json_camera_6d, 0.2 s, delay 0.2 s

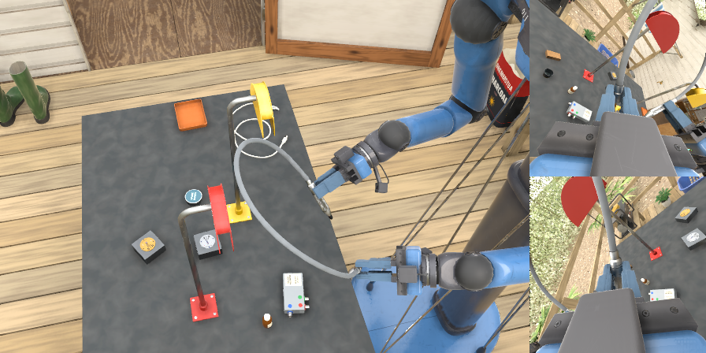R 123 31 1212, -82 57 -8, -26 -25 93, 17. L 208 199 1113, -96 3 28, -4 -100 -4, 14. Base. Camera 1363, -1 -60 -80
{"right": {"position": [0.123, 0.031, 1.212], "rotation": [-0.510, -0.785, -0.351, -0.260, -0.249, 0.933], "gripper": 0.017}, "left": {"position": [0.208, 0.199, 1.113], "rotation": [-0.280, 0.053, -0.959, -0.045, -0.998, -0.042], "gripper": 0.014}, "base": [0.000, 0.000, 0.000]}

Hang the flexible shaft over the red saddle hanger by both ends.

{"right": {"position": [0.099, 0.029, 1.203], "rotation": [-0.507, -0.787, -0.353, -0.263, -0.249, 0.932], "gripper": 0.000}, "left": {"position": [0.183, 0.197, 1.103], "rotation": [-0.278, 0.050, -0.959, -0.040, -0.998, -0.041], "gripper": 0.000}, "base": [0.000, 0.000, 0.000]}
